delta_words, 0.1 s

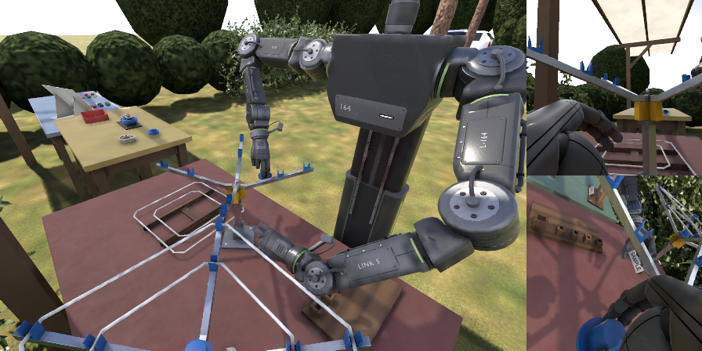R 10 430 738, 3 100 2, 6 2 -100, 25, tips 13 19 105, 20 56 105, 5 56 105, -8 36 47, -18 35 42. L 20 481 489, -21 53 82, 84 53 -12, 40, tips 12 -13 105, 20 -66 105, 5 -65 105, -9 -34 55, -18 -33 50. Base. Camera 641, 0 52 86, 100 -1 0

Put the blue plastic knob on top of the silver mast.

R left 20 up 56 near 19 ccw 9 tipright 1 close 15t500513497i499493498m500492497r500500500l500500500 L right 0 tipaway 0 close 1t501500500i499499500r500500500l500500499 B500500500
